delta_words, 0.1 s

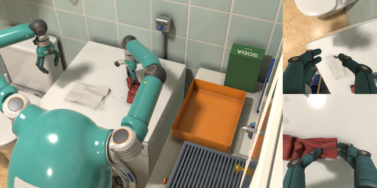R -83 1313 1358, 1 100 0, -24 1 97, 40, tips 0 -29 145, 12 28 146, -12 28 147. L -471 1176 1311, 0 100 1, 70 -1 72, 43, tips 0 30 146, 12 -30 146, -12 -29 147. Base. Camera 2181, -2 72 69, 100 3 0

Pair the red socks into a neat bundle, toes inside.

R down 5 tipaway 0 close 8t500504500i500496500m500495499 L away 1t500500500i500500500m500500500 B500500500
